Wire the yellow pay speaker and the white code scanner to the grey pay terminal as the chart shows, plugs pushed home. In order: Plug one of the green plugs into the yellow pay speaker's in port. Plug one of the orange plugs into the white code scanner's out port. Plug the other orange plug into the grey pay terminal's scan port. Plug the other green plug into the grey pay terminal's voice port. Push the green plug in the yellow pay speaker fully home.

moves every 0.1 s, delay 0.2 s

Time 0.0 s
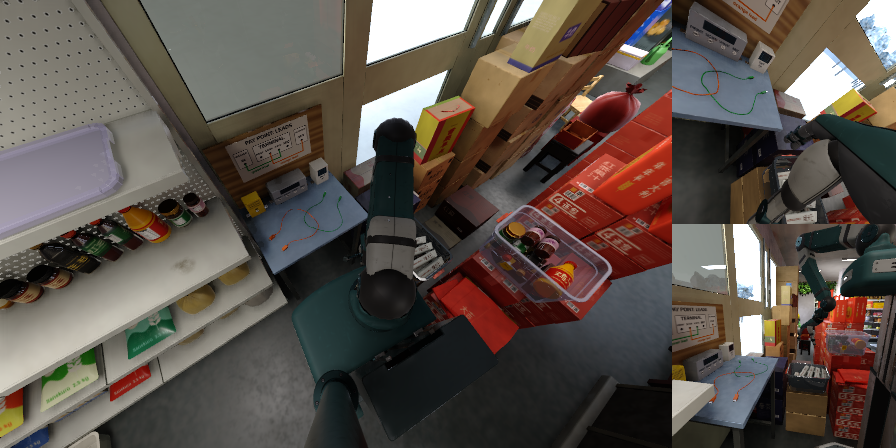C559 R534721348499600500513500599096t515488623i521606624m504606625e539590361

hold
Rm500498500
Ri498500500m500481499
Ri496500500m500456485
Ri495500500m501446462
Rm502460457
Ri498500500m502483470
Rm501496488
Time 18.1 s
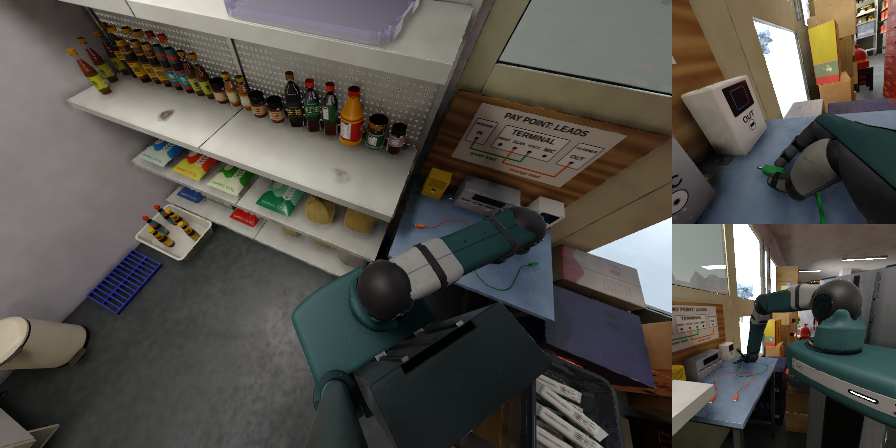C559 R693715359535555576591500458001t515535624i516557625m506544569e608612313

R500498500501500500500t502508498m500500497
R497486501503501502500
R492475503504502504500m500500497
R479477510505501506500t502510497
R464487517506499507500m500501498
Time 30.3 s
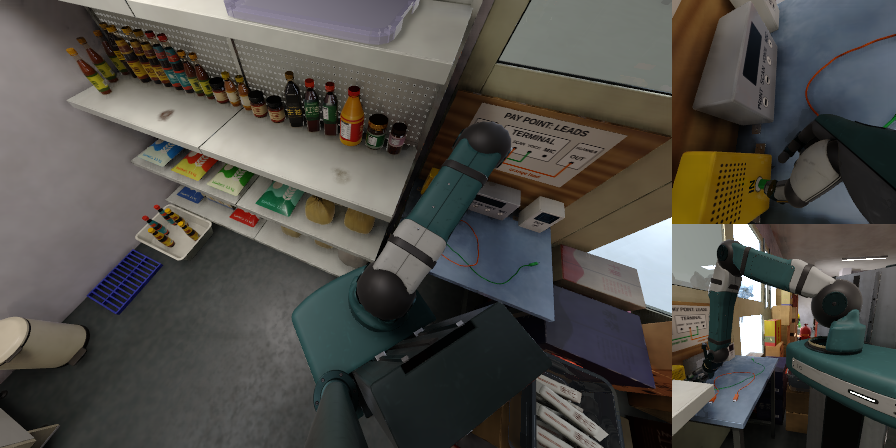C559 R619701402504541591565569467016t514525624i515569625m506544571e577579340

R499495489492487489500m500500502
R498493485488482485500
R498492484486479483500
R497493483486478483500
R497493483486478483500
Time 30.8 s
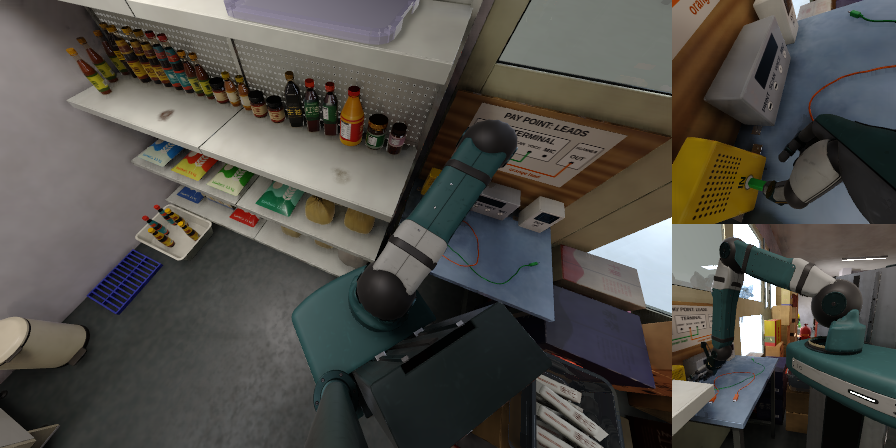C559 R618699397493553584582552474019t515523624i515571625m506544574e578574337

R496494484485478483500
R495494485485477483500
R493496486485477483500
R492498487485477484500
R491499488485477484500
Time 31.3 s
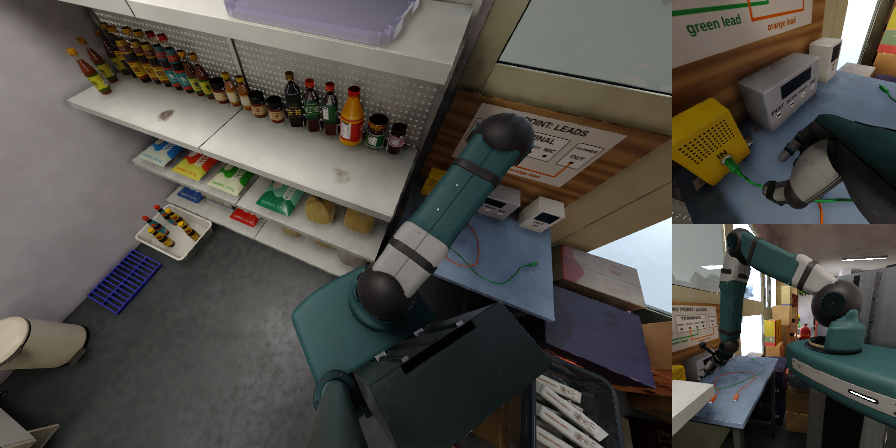C559 R615697387484578560598518503019t515523624i515571625m506544574e578568332

R490501488486476484500
R488503489486476484500
R487504490486476484500
R486505490486476485500
R485507491486476485500
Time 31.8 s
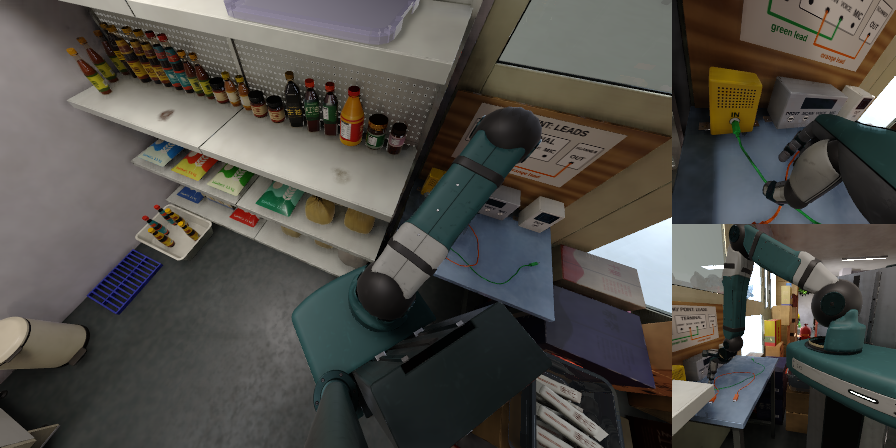C559 R610698379491595530589495545019t515523624i515571625m506544574e576565331

R484508491487475485500
R483509491487475484500
R483510491487475484500
R483510492487475485500
R483511491488476485500
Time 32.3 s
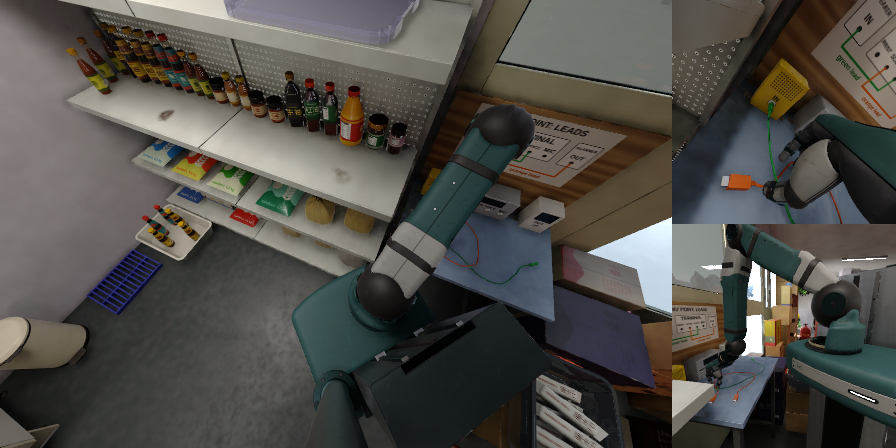C559 R603702372513599505557489582019t515523624i515571625m506544574e574566334

R483511491489476485500
R486508493491480487500
R491506495493486491500
R495503497496493496500
R498501499499498499500
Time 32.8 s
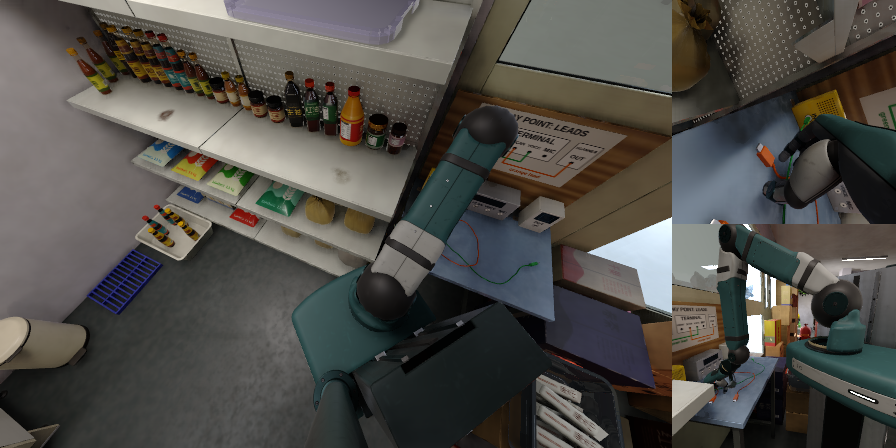C559 R596707368539592495517498599019t515523624i515571625m506544574e572570338

hold
hold
R503501508
R507503515500499500500
R508504517
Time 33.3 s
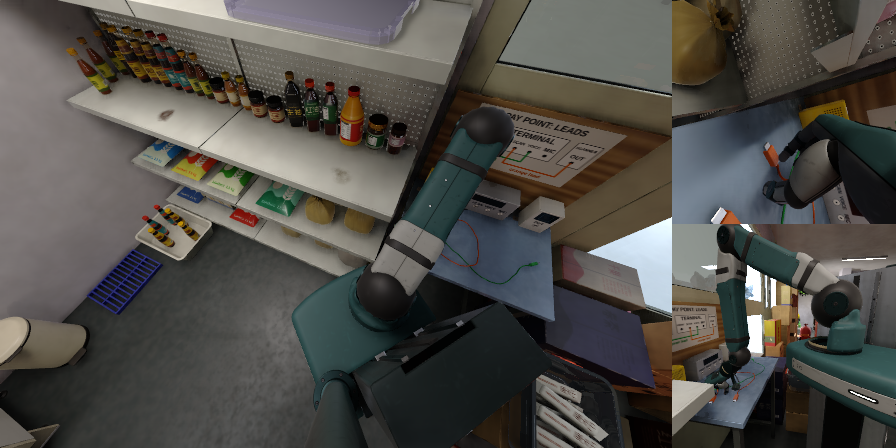C559 R595708367541591495513500599019t515523624i515571625m506544574e572570339

R507505516
R505511511
R502515505
R500512502
R500506501
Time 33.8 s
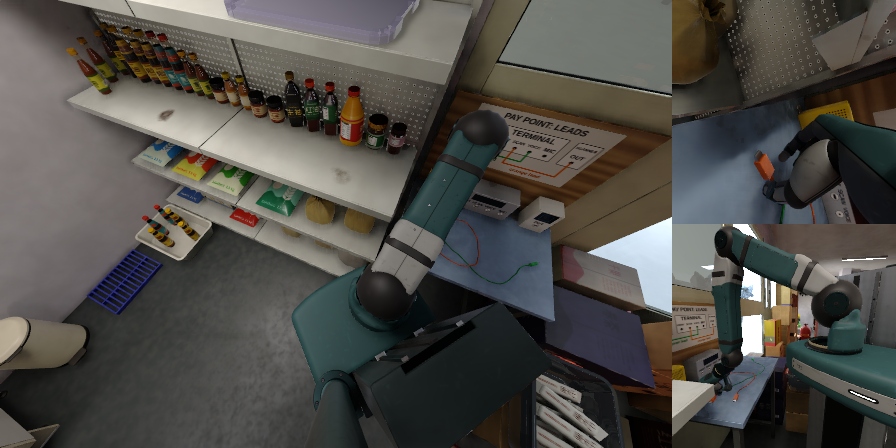C559 R599712375541591495512500599019t515523624i515571625m506544574e573575342

hold
hold
Rt500505500i500496500
hold
Ri500496500
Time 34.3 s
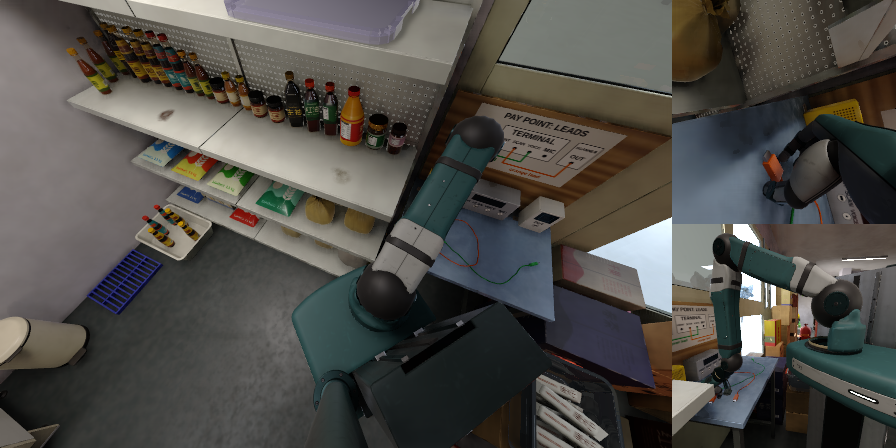C559 R599714375541591495512500599018t515524624i515570625m506544574e573577342

R499501500t500504500i500495500
Rt500504500
Ri500495500
Rt501504500i501494500
Rt501504500i501494500
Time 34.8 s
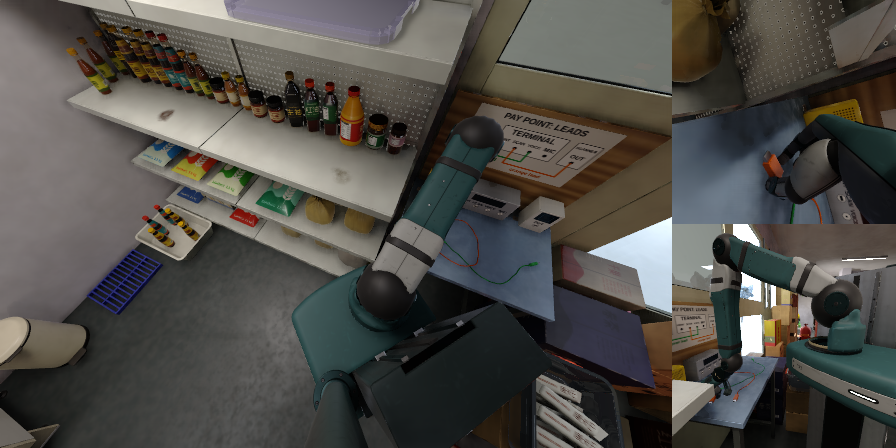C559 R599714375541591496512499599009t514530624i515565626m506544574e573577342

Rt501504500i501493500
Rt500501500i500495499
R500501499499500500500t500505498i501492497m500500499
Rt501509497i502489496m500500497
Rt501511496
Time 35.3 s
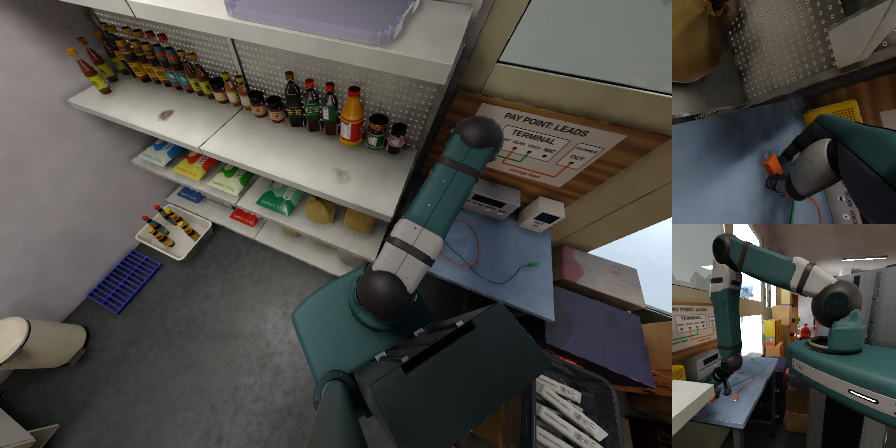C559 R599714375541591496512500599006t515532625i515561626m506544574e573577342

R500501500t501510497i501492497m500500497
Rt501510497i502490497m500500497
Rm500500497
Rm500500497
R500501500500501501500t501509498i501491497m500500497
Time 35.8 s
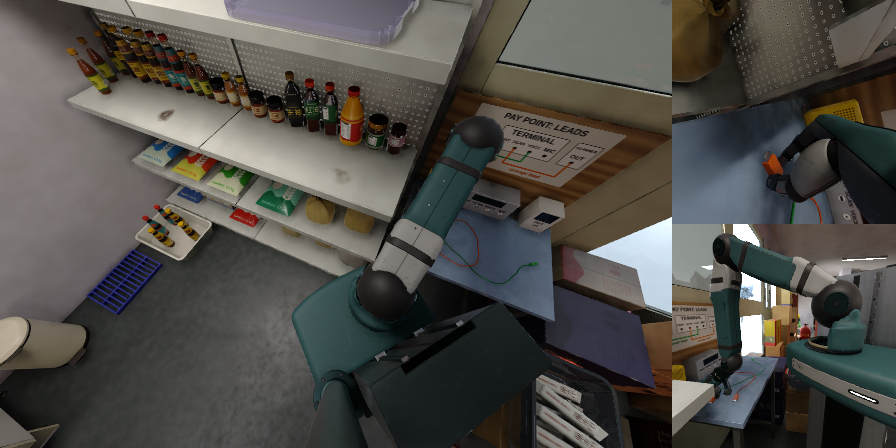C559 R599714375541591495512500599005t515532624i516560625m506544569e573577342

R503500500501506505500t501507498i501492498m500500497
R506499501502513511500i501493498m500500497
R507499501504518515500t501505499i501495499m500500497
R507499500505522516500t500503499i500497499m500500499
R507499500506523516500m500500502
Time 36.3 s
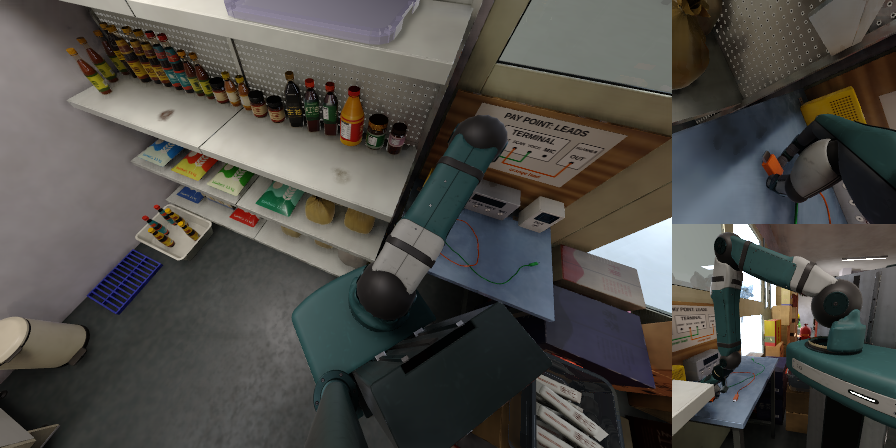C559 R600714375527596493529499596006t515532624i516561626m507544564e574575341

R506500501507523515500m500500503
R505500501509524514500t501504499
R504500500510524513500
R503500500512524512500
R502500500513523511500m500500501
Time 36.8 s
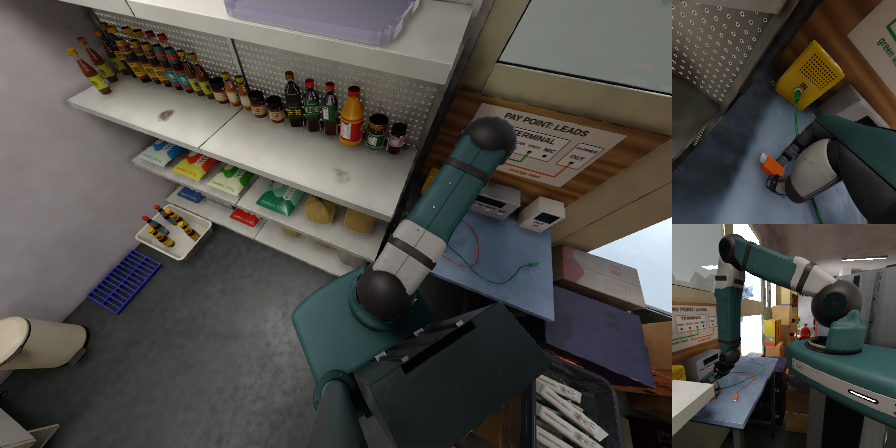C559 R602714376497600503567500574006t515532624i515561625m507544566e577575338

R501501499514523510500
R500501499516522510500
R499502499518521509500
R499502499519520508500
R498502499521519507500
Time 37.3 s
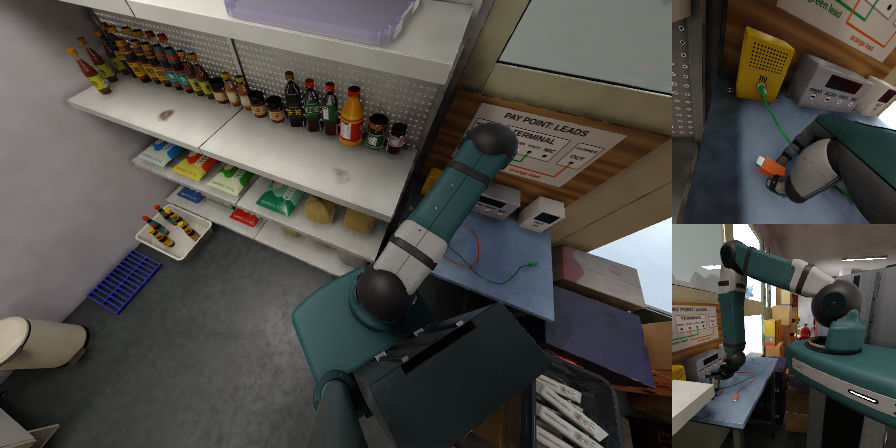C559 R602714377486592535592499539006t515532624i515561626m507544567e579579339

R498503499523517506500
R498504499524515504500
R498504499525513503500t501505499i501496499
R498503499521509503500t501506499i501495499
R498503500516506502500m500500499
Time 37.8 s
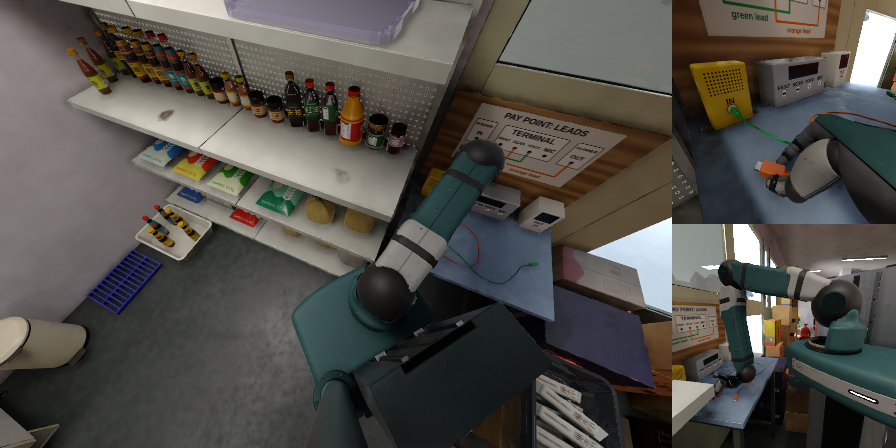C559 R601715378494567574600499509006t515532624i515561626m507544567e583594343

R499502500509503501500t500504499i500496499
Ri500495498
Rt500503499i500496499m500500501
hold
R500499500t501505499i501496499
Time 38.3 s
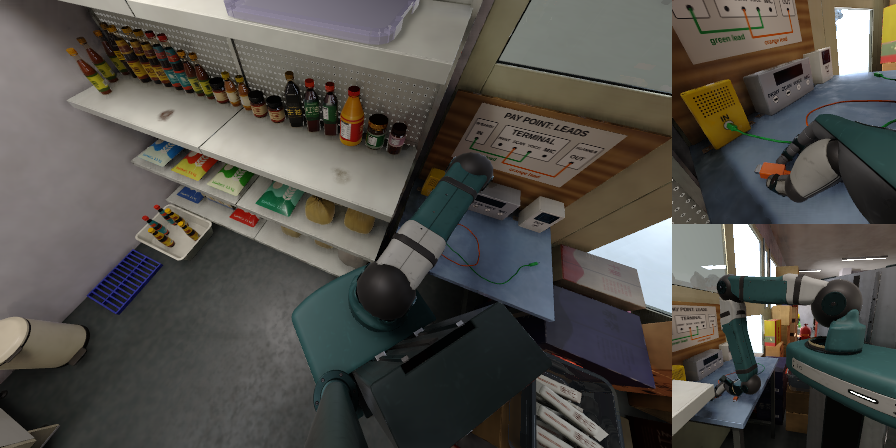C559 R601715379497556583600500503006t515532624i515561625m507544567e584601344

R502488501t501509498i501491497
R504474503t501514496i502486495m500500499
R512465508500501499500i502486495m500500497
R521463512499502500500t501514495i502486495
R532471515499503500500m500500497
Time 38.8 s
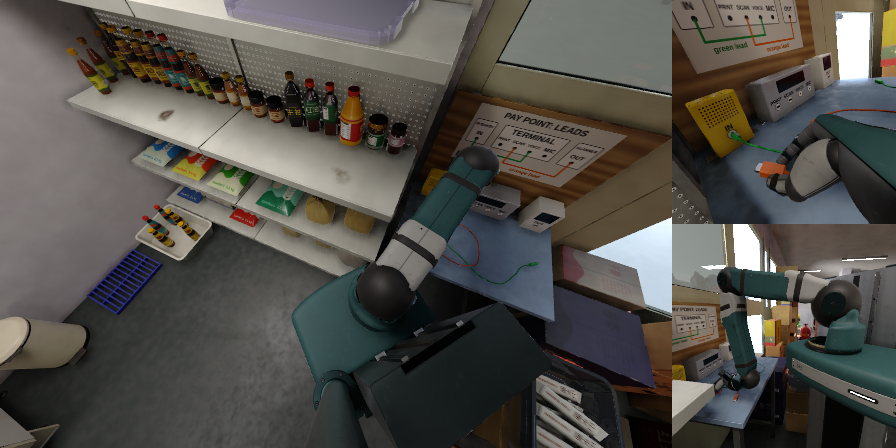C559 R603705380498556583600500503005t515533624i516560625m507544566e583591342

R540483518499503500500m500501498
R546492516498504500500t502517494i503483494
R549496511498505499500t502520493i503480493
R549498500499506499500t502523491i504477491
R549500490498507500500t503526490i505474489
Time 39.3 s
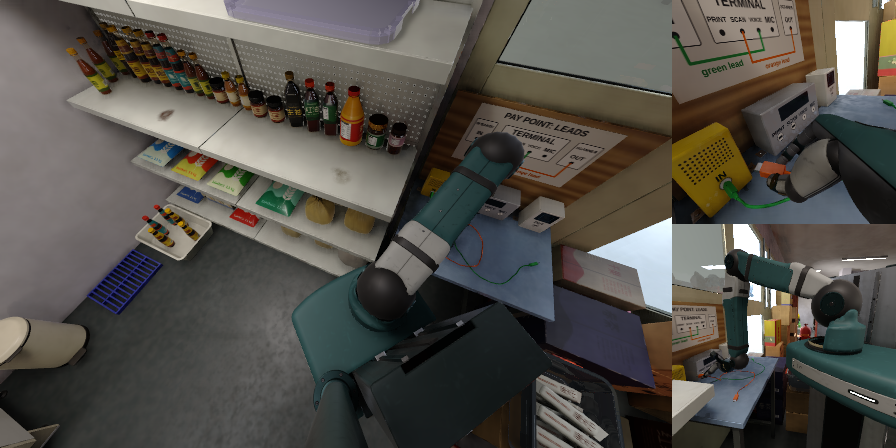C559 R625697388503558581600500496005t515533624i515560625m507545563e585582335

R548501483498508500500t504529487i506472486
R548502480499508500500t504531486i506471485
R547502478499508500500
R547503477498508500500i506471486
R546502478498507500500
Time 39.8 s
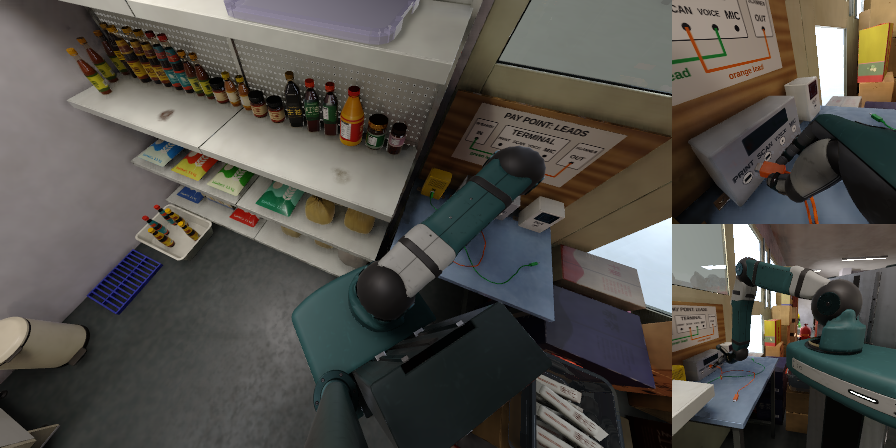C559 R651697381515560579598500482004t515533624i516560625m507545563e593585327

R546502478499507500500
R547502477499507500500
R547502477499507500500
R547503478498506500500
R547502478498506500500
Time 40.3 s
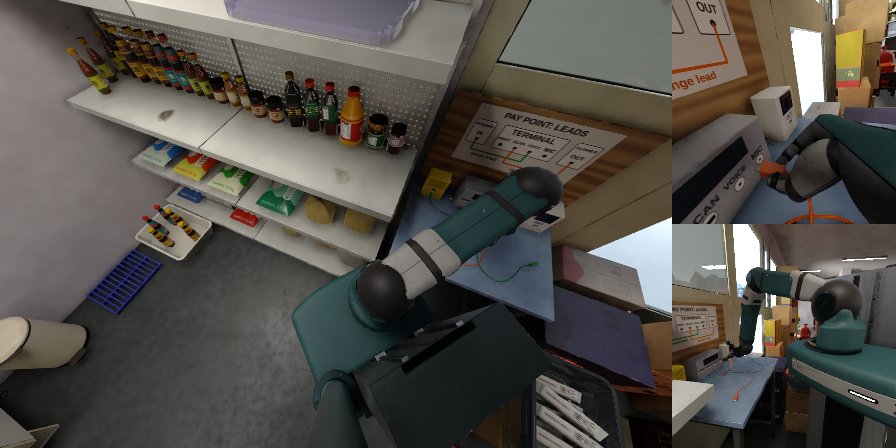C559 R676699369524562575595500469004t516534624i516560625m507545563e601590319

R546502477499506500500
R546502477499506500500
R547505481498505500500
R547509485498504500500
R537512493
